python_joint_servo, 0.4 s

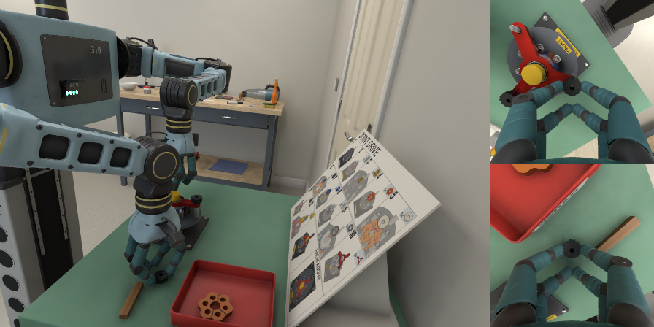R joints 85 52 -110 113 -103 69 9, 409 -193 18, 0 0 -100, -56 -83 0, 20, tips 19 -19 131, 19 18 131, -19 7 127, -19 -7 127. L joints 84 26 -95 117 -99 86 -129, 348 25 98, 0 0 -100, -76 65 1, 21, tips 19 18 130, 19 -19 131, -19 -6 127, -19 7 127. Torso joints 729. Base. Camera 647 -583 403, -20 92 -34, 97 24 9
right.servo_j([1.483, 0.906, -1.916, 1.979, -1.798, 1.212, 0.151])
right.gripper.move(0.020)
right.move_thumb(0.019, -0.019, 0.131)
right.move_index(0.019, 0.018, 0.131)
right.move_middle(-0.019, 0.007, 0.127)
right.move_ring(-0.019, -0.007, 0.127)
left.servo_j([1.461, 0.448, -1.657, 2.042, -1.719, 1.499, -2.248])
left.gripper.move(0.021)
left.move_thumb(0.019, 0.018, 0.130)
left.move_index(0.019, -0.019, 0.131)
left.move_middle(-0.019, -0.006, 0.127)
left.move_ring(-0.019, 0.007, 0.127)
torso.move(0.729)
base.move(0.000, 0.000, 0.000)

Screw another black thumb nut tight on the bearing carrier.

right.servo_j([1.483, 0.907, -1.916, 1.979, -1.798, 1.211, 0.150])
right.gripper.move(0.006)
right.move_thumb(0.019, -0.011, 0.129)
right.move_index(0.019, 0.004, 0.125)
right.move_middle(-0.019, 0.005, 0.127)
right.move_ring(-0.019, -0.005, 0.127)
left.servo_j([1.410, 0.470, -1.620, 2.105, -1.754, 1.539, -1.290])
left.gripper.move(0.030)
left.move_thumb(0.019, 0.023, 0.131)
left.move_index(0.019, -0.023, 0.131)
left.move_middle(-0.019, -0.011, 0.127)
left.move_ring(-0.019, 0.011, 0.127)
